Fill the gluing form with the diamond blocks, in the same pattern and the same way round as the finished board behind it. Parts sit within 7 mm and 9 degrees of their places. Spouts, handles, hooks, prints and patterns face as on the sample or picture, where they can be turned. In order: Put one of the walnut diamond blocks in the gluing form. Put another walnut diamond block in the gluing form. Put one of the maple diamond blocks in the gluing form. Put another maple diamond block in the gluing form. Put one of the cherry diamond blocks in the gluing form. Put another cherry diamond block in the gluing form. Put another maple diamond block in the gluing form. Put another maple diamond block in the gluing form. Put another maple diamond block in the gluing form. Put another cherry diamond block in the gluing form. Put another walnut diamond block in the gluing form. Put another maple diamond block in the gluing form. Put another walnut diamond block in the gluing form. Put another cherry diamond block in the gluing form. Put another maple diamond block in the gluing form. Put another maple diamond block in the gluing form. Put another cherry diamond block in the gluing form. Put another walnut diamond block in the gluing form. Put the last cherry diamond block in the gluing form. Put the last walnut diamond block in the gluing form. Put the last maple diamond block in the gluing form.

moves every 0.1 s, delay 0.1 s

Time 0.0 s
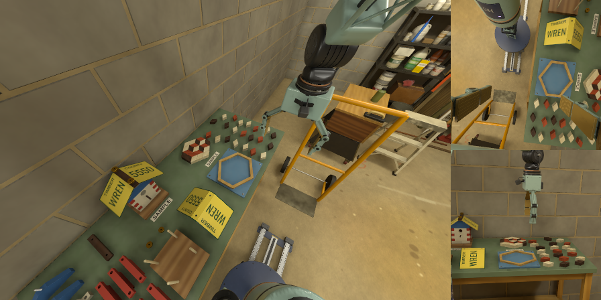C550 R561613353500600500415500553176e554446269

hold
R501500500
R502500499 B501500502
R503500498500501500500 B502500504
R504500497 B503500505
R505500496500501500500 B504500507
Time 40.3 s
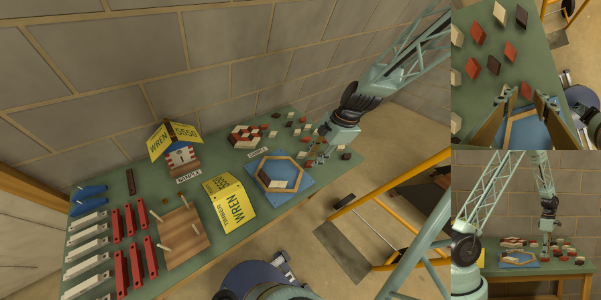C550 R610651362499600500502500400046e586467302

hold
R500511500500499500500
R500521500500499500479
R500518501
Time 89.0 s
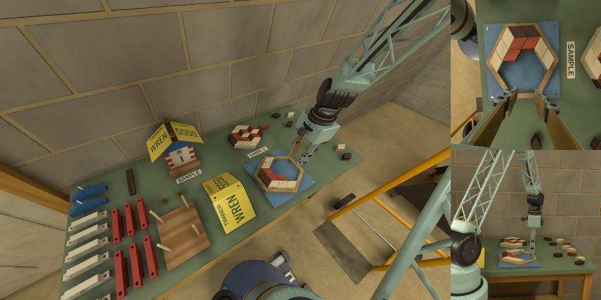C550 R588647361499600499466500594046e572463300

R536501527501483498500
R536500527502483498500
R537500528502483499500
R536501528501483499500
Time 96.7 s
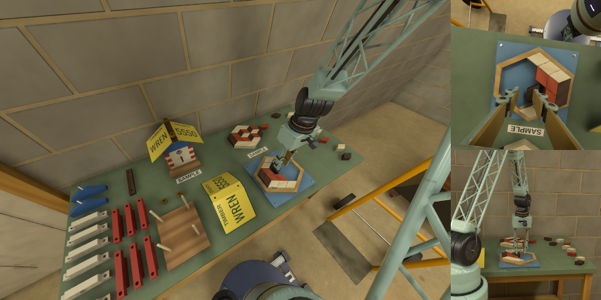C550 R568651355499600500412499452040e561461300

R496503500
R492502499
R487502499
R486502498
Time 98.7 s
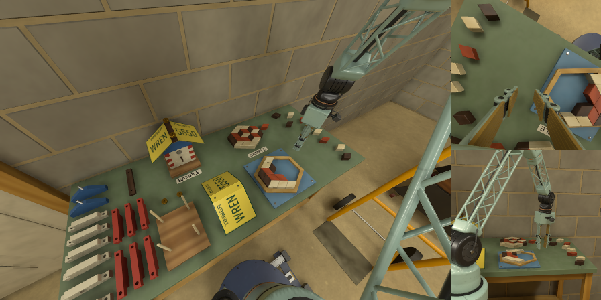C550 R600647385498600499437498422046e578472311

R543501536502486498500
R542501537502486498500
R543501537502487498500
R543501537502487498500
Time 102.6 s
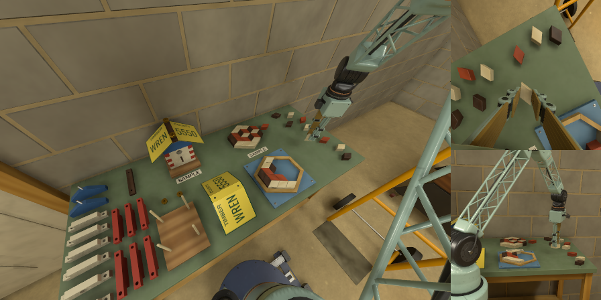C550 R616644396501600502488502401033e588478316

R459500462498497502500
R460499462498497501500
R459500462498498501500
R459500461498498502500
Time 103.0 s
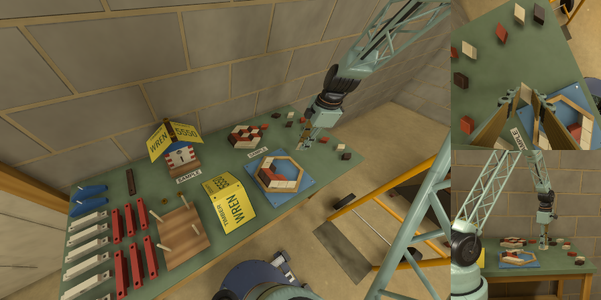C550 R598644379501600502491502400033e578469307

R459500462498497502500
R460500462498497502500
R462501465
R467502469498498501500
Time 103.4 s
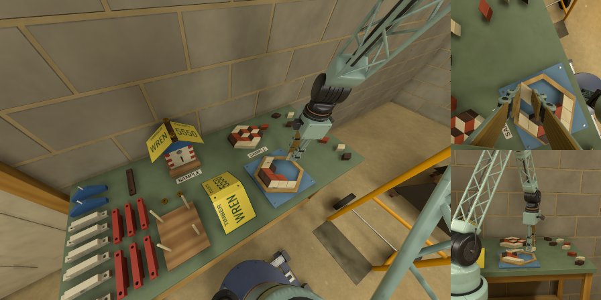C550 R580644362501600502495502400033e568461298

R474503475
R481502482498499502500
R488502490498499502500
R494502495
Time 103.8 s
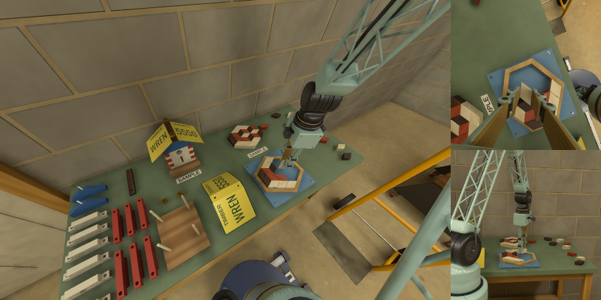C550 R570645352501600501497501400033e561458294

hold
hold
hold
hold
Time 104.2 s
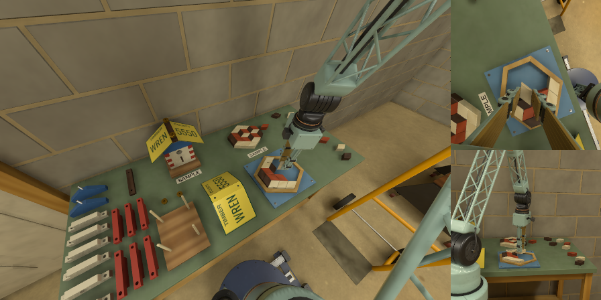C550 R569646351500600500497500400033e561458294

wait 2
R500508500
R500515500
R500519500
R500516500
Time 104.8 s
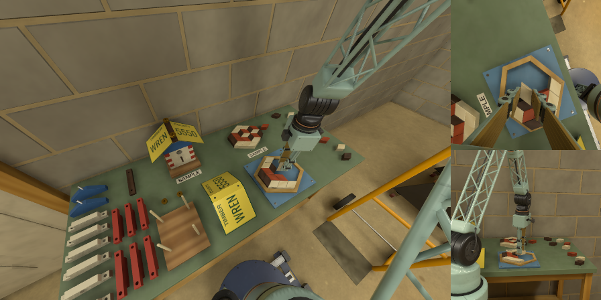C550 R569649351500600500497500400033e562460297

R500512500
R500505500500500500510
R500501500500500500507
hold
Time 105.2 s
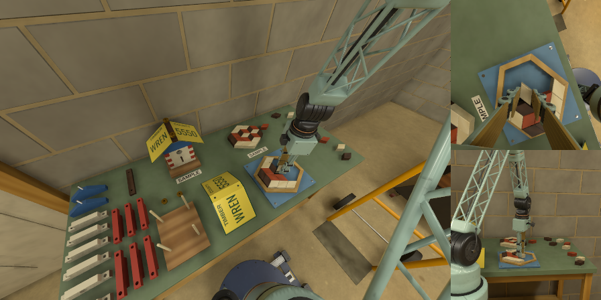C550 R569654351500600500497500400034e562463302

hold
R500499500
R500492500
R500486502
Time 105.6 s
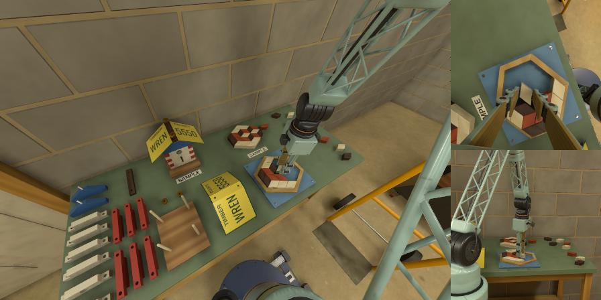C550 R569654351500600500497500400040e562463302

R500491512
R500501522
R500506517
R500505505
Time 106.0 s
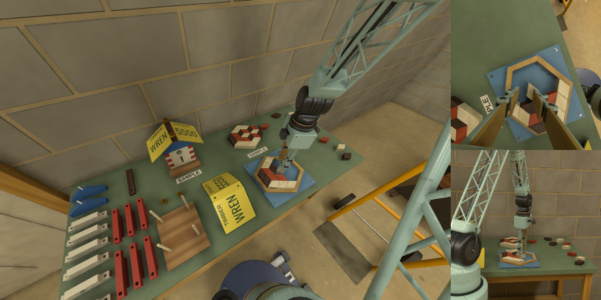C550 R569651357500600500497500400040e562462301

R497503496
R494502493
R491502489
R491502487
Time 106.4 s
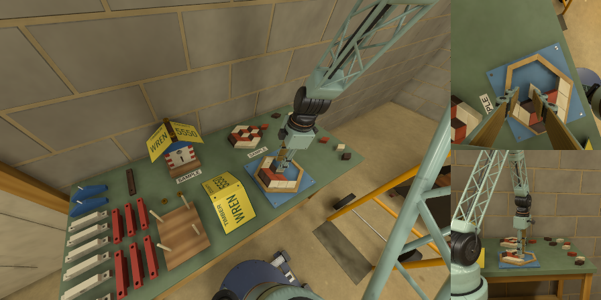C550 R568652356500600500497500400040e561463302

R494502491
hold
R499503498
hold
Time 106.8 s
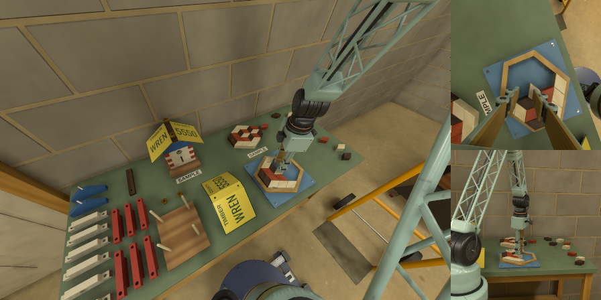C550 R566652353500600500497500400040e560462300

R499501499
R499495500
R500489501501500500506
R502489509501498500500
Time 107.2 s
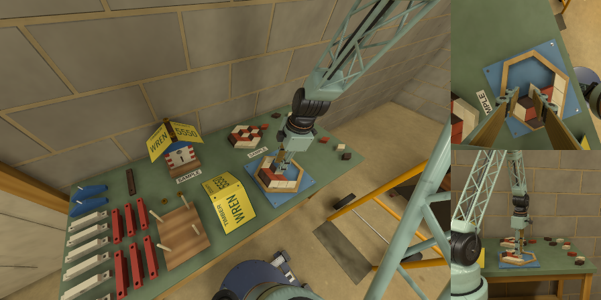C550 R565650353500600500497500400040e559461300

R504494520500497500500
R507498533499495500500
R509499542500493500500
R510500549501493500500
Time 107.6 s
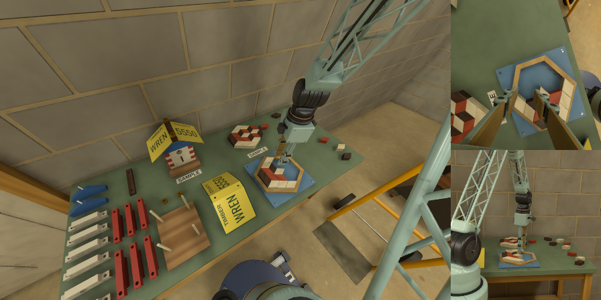C550 R567648361500600500502500400046e560462301

R510501551501492500500
R511500552501492500500
R511501553502492500500
R511501553502492500500
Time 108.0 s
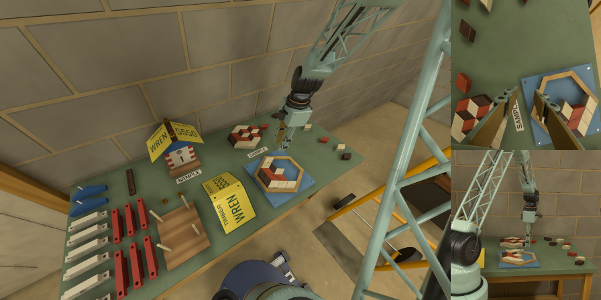C550 R572647386499600498515498401046e563470312

R511501554502492499500
R511500554502492499500
R511500553503491499500
R512501553503491500500
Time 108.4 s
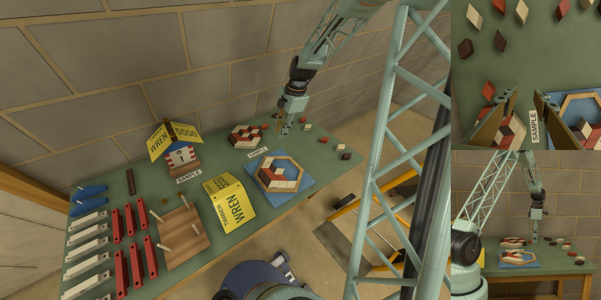C550 R576647407499600498526498403046e565481324

R511501553503492500500
R511502553502492500500
R511501553503492499500
R511502554503492499500
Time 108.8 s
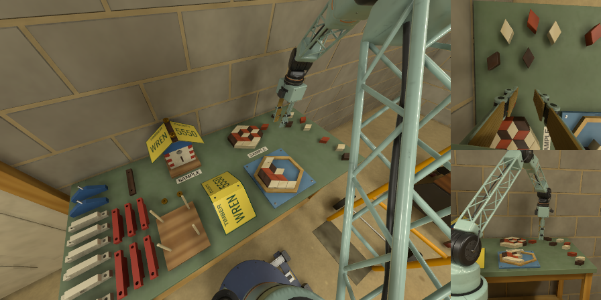C550 R582647432499600498540498408046e568494336

R510502553503492499500
R510504549503493500500
R509505543503494500500
R507506534503495499500
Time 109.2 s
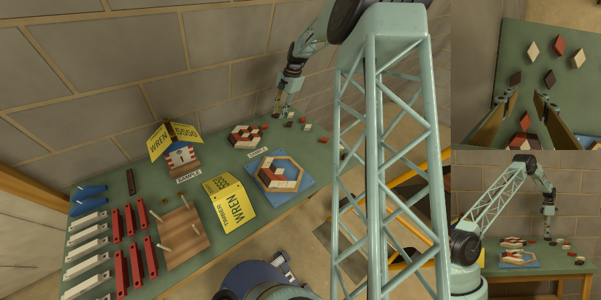C550 R587648454499600498550499413046e571512349

R505507526502496499500
R503505516
R501505509502499500500
R500502503
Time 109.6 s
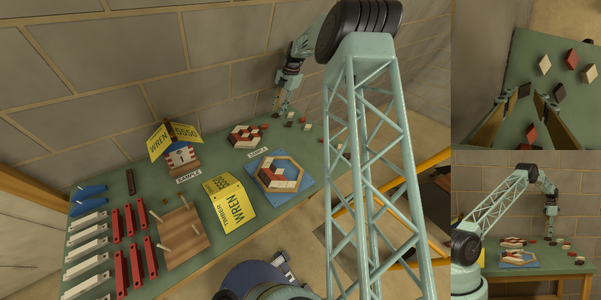C550 R589651464500600498554499416046e572524356

hold
hold
hold
hold
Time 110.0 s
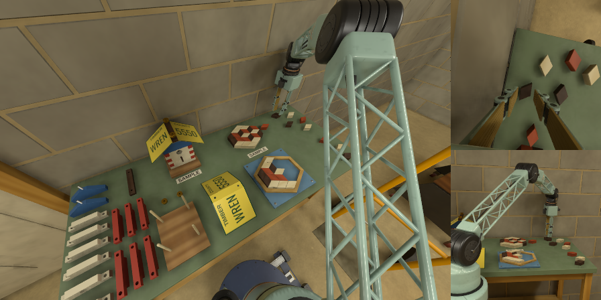C550 R589651464500600499554500416046e572524356

R498511500
R498521499501500500480
R498519499
R500506500
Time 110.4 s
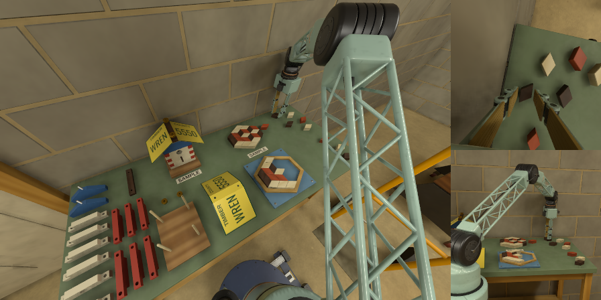C550 R588657464500600500554500416045e572525356

R500500501
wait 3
R500501499500500500490
R500499499
R500492500
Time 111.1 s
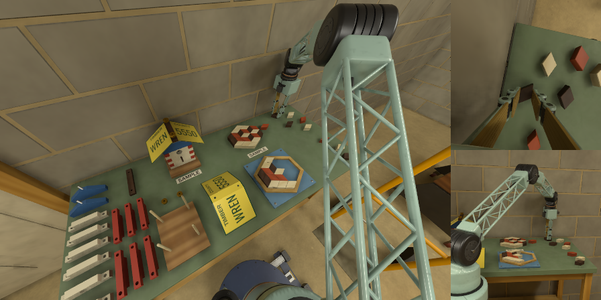C550 R588657464500600501554501416033e572526357

R500483499
R499477494499502500500
R499477487499505500500
R498482476499509500500
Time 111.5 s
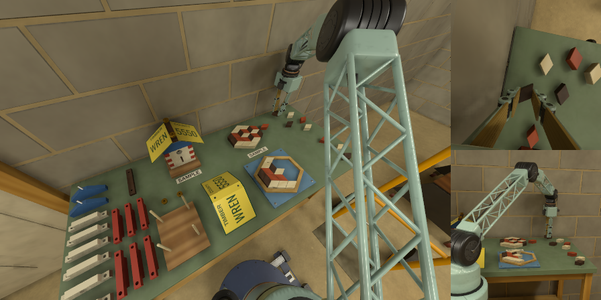C550 R588651463500600501553501415033e572522355

R497485467500513500500
R496491459499516500500
R496494453498518500500
R497498452498519501500
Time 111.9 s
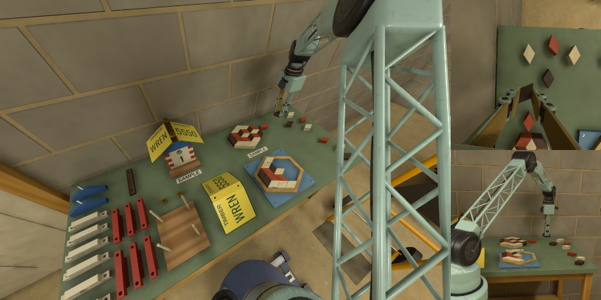C550 R587645450500600502537502407033e570506345

R497499451498519501500
R496500451498519501500
R496499452497519500500
R496499452497519500500
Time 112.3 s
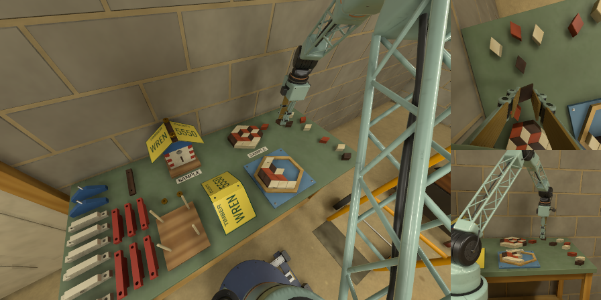C550 R585644428500600503508503400033e570490332

R496500452497518501500
R497500451498518501500
R497500452498519501500
R497499452498519500500
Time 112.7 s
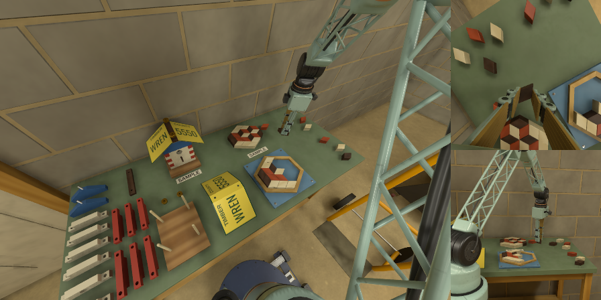C550 R583644407500600502480502402033e569478321

R496499452497519500500
R496500452497519501500
R496501452498519501500
R496500452498518501500
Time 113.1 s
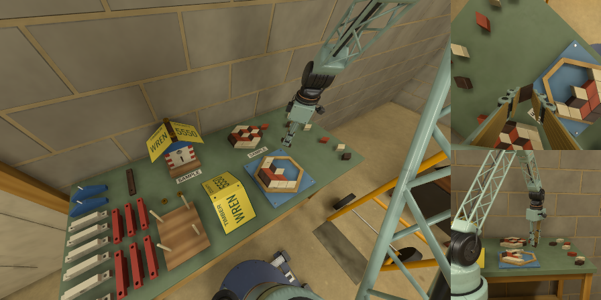C550 R582644388500600502455502411033e568469310

R496499452498518500500
R497500452497519500500
R497500452498519500500
R497501456498517501500
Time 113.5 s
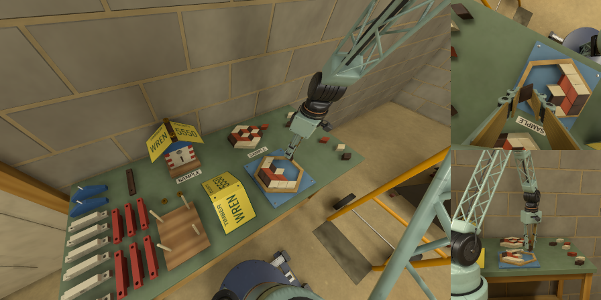C550 R580644364500600502429502430033e567461299

R497501461498515501500
R497502470497512500500
R498502478498509500500
R499502487498505500500
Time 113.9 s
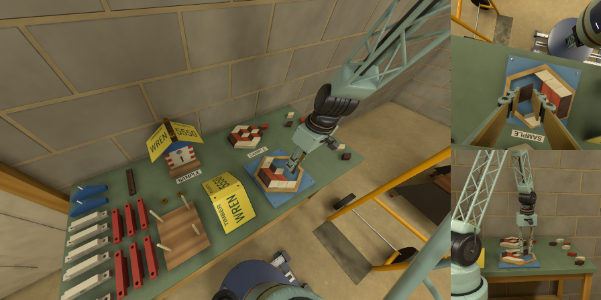C550 R578645347500600502415501448033e566457291

R500501493
R500501498499501500500
hold
hold
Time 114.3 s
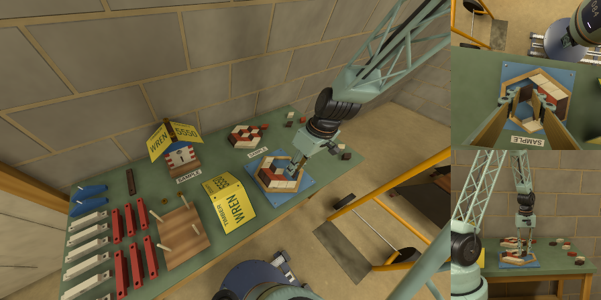C550 R578645343500600500412500452033e566456290

hold
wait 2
R499508500
R499515500
R499519501
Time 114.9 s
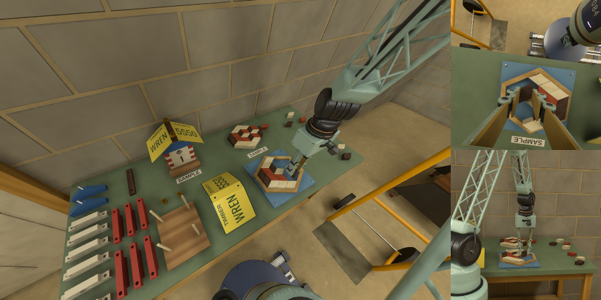C550 R578646343500600500412500453033e567457291

R500517500
R500512500
R500506500500500500510
R500501500500500500507
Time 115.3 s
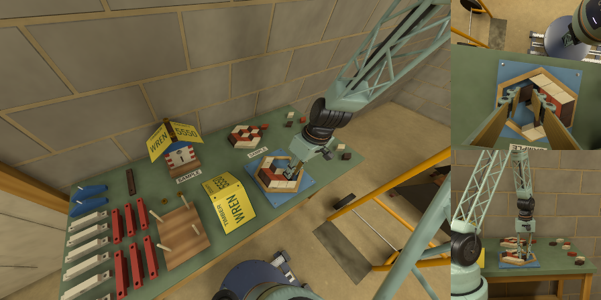C550 R578654343500600500412500453033e568461297

hold
hold
R500499500
R500492500
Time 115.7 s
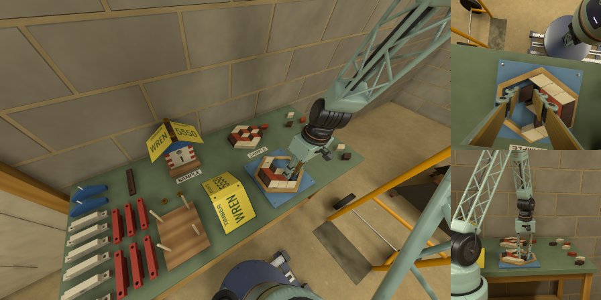C550 R578654343500600500412500453040e568461298

R502486501
R511491505
R519501509
R515506507
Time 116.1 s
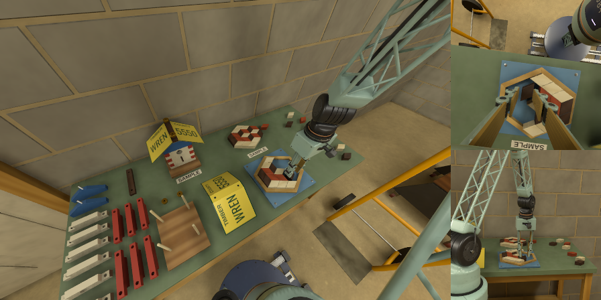C550 R579650344500600500412501453040e569459295

R505505503
R496503500
R491502499
R487502498
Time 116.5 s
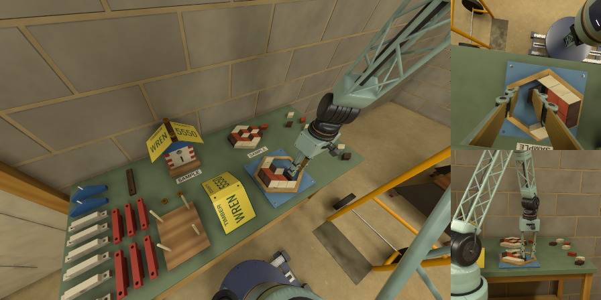C550 R583652346500600500412499453040e571461297

R486503498
R491503499
hold
R499503500
